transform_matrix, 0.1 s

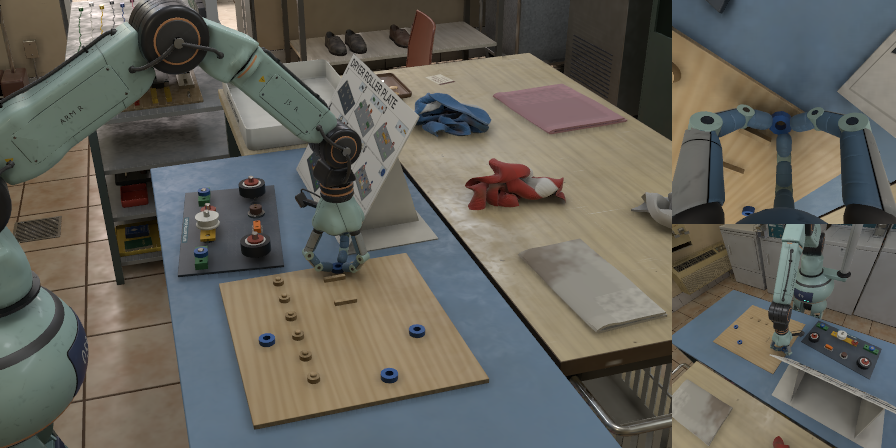R 573 107 874, 0 0 -100, 100 8 0, 20, tips 0 -23 133, 14 8 133, -13 8 133. Base. Camera 260 -1212 1685, 20 86 -47, 97 -25 -4
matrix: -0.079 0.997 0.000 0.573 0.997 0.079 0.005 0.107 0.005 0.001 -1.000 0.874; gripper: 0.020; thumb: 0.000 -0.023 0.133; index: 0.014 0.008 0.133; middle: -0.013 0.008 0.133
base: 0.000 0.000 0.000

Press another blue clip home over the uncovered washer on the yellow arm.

matrix: -0.079 0.997 0.000 0.573 0.997 0.079 0.005 0.107 0.005 0.001 -1.000 0.878; gripper: 0.004; thumb: 0.000 -0.018 0.131; index: 0.007 0.004 0.129; middle: -0.006 0.004 0.129
